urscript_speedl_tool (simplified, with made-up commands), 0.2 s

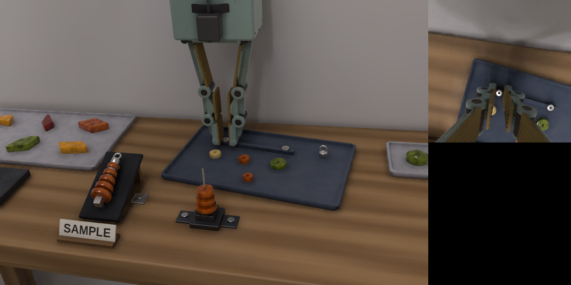R -7 372 681, 0 100 0, 97 0 -24, 15. Camera 1256, -4 50 86, 100 7 0

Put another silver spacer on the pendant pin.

speedl(in_tool([0.000, 0.000, -0.002, 0.00, 0.00, 0.00]), a=5)
rq_move(242)
